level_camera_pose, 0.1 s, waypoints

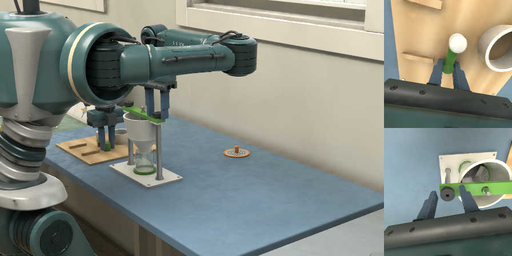R -98 456 1692, 1 100 0, -72 0 70, 46. L -276 632 1948, 1 100 0, 81 0 58, 21. Base. Camera 658, 0 28 96, 100 1 0
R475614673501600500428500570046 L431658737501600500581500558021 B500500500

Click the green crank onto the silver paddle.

R475610673501600500427500569046 L431654737501600500581500559000
